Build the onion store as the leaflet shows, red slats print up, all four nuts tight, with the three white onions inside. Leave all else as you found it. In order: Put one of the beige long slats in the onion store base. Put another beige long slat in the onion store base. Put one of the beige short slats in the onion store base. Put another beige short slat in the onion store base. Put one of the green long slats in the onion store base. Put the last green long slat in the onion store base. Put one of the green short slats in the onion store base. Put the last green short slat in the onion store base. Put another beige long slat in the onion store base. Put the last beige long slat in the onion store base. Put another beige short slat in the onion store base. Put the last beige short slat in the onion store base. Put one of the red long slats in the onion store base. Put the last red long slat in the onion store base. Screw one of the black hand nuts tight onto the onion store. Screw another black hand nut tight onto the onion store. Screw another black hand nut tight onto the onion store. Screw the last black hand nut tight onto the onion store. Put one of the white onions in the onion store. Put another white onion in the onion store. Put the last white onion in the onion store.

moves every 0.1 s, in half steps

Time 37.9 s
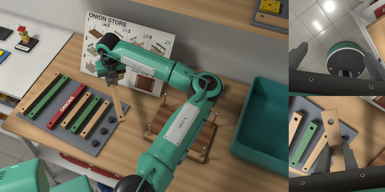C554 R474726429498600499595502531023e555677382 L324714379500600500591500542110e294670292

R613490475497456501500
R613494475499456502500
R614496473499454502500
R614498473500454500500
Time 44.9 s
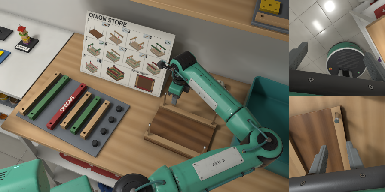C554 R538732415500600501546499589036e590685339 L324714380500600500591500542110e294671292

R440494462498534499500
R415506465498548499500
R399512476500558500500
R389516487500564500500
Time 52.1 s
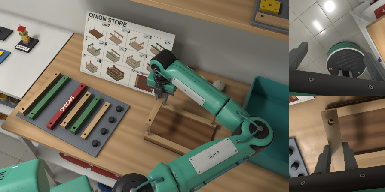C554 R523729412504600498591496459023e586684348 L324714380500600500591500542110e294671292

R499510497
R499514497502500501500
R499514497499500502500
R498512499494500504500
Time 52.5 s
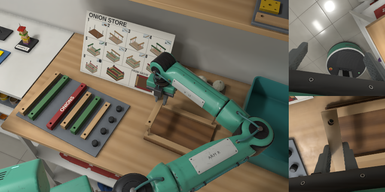C554 R523732412503600498591496459023e586684347 L324714380500600500591500542110e294671292

R498512499492500503500
R498518499
R499520497504500502500
R499516497511500505500
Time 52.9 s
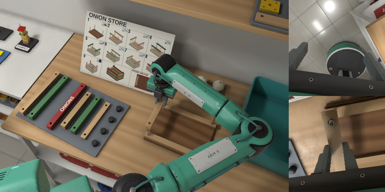C554 R523736412502600496591497459023e586685348 L324714380500600500591500542110e294671292

R500506496511500505500
hold
hold
R501498498
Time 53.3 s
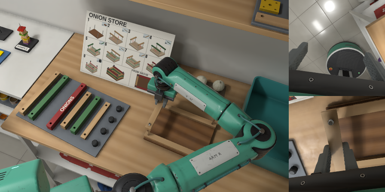C554 R523737412500600500591501459023e587685345 L324714379500600500591500542110e294671292

hold
R499504497
R499518497
R499536497
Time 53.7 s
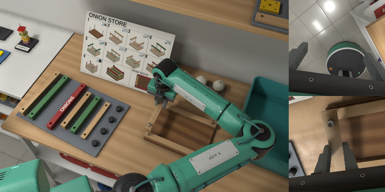C554 R523740412500600500591500459023e587685345 L324714380500600500591500542110e294671292

R499556497
R499560497
R499556497
R499540497
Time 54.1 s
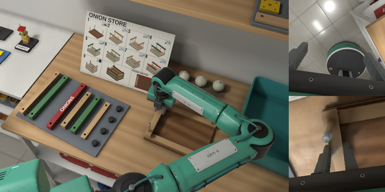C554 R523752412500600500591500459023e587685346 L324714380500600500591500542110e294671292

R499524497
R499510497
R499502497
hold
hold
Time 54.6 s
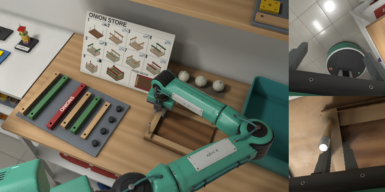C554 R523754412500600500591500459023e586686346 L324714379500600500591500542110e294671292

R499498497500500500513
hold
hold
R499498497
R499490497
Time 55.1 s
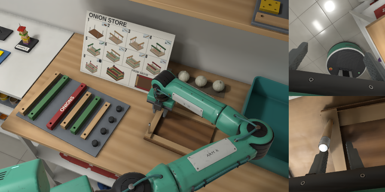C554 R523755412500600500591500459036e586686346 L324714380500600500591500542110e294671292

R499476497
R499454497
R501432498
R498420499
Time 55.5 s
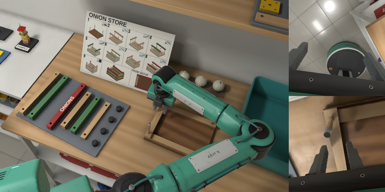C554 R523746412500600500591501459036e587685345 L324714380500600500591500542110e294671292

R496418498
R492432498
R485456500
R467480500
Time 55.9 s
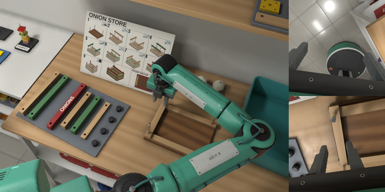C554 R521733412499600500591501459036e586685346 L324714379500600500591500542110e294671292

R445500499
R423512500501502498500e467496558 Le502502501
R407520502
R400522503500504500500
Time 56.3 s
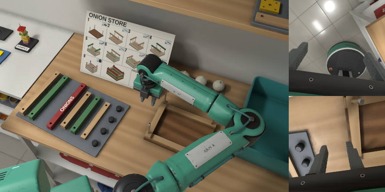C554 R509734413500600500591500458036e580684357 L324714380500600500591500542110e294671292

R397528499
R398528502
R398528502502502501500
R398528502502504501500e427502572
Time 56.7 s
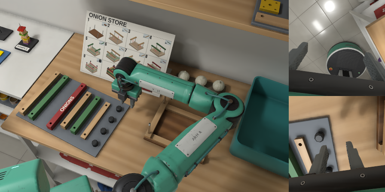C554 R485741414500600500590500456036e567685372 L324714380500600500591500542110e294671292

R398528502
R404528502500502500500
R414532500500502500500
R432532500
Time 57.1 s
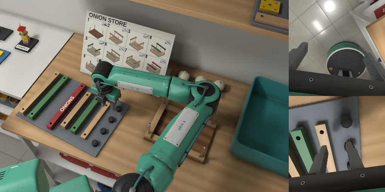C554 R465748415500600500589500454036e552687384 L324714380500600500591500542110e294671292

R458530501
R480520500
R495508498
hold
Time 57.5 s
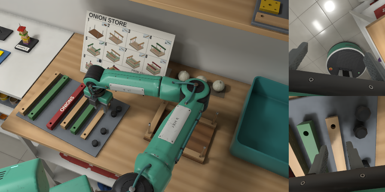C554 R459752415500600500589500454036e547689387 L324714379500600500591500542110e294671292

R501498498
hold
hold
R497506492
R492512483
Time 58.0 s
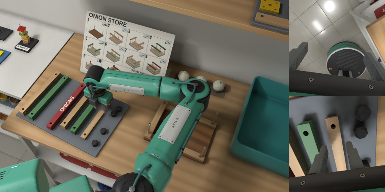C554 R459753415500600500589500454036e547689387 L324714379500600500591500542110e294671292

R491520481
R492522483
R494524489
R496520494
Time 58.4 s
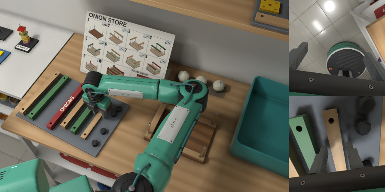C554 R457758412500600500589500454036e546691388 L324714379500600500591500542110e294671292

R499512497
hold
hold
hold
R501498498500500500464
